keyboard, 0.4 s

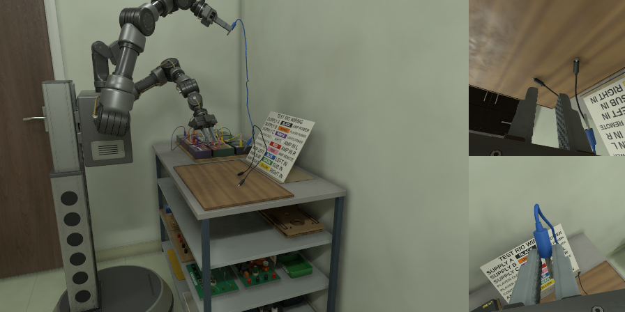R -21 -157 1499, 84 54 1, 2 0 -100, 14. L -105 329 1537, 40 81 -44, 78 -4 62, 22. Base. Camera 501, 0 26 97, 100 0 0

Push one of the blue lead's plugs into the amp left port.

R> a6 r25 s2 e2 l5 x13
